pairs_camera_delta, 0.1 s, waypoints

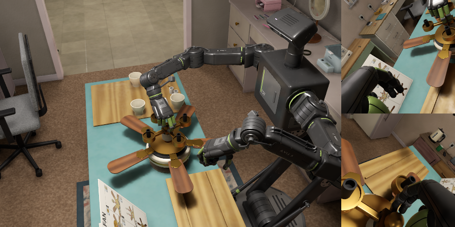R -15 54 1535, 5 78 63, 52 52 -68, 38, tips 15 20 124, 24 74 125, 6 74 125, -10 40 66, -22 39 60. L 149 166 1142, 3 77 63, 92 22 -32, 49, tips 15 -15 124, 24 -78 125, 6 -79 126, -9 -40 66, -22 -39 60. Base. Camera 1220, -4 -78 -63

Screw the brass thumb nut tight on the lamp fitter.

R: position x=+0 y=+0 z=-1 rotation rx=+0.5 ry=+1.2 rz=+1.7 grip=-10 thumb thumb_x=+0 thumb_y=+4 thumb_z=+0 index index_x=+0 index_y=-4 index_z=+0 middle middle_x=+0 middle_y=-6 middle_z=+0 ring ring_x=+0 ring_y=+0 ring_z=+0 little little_x=+0 little_y=+0 little_z=+0 | L: position x=+0 y=+0 z=+0 rotation rx=+0.1 ry=-0.1 rz=+0.0 grip=+1 thumb thumb_x=+0 thumb_y=+1 thumb_z=+0 index index_x=+0 index_y=+0 index_z=+0 middle middle_x=+0 middle_y=-1 middle_z=+0 ring ring_x=+0 ring_y=+0 ring_z=+0 little little_x=+1 little_y=+1 little_z=-1 | base forward=+0 left=+0 turn_left=+0.0
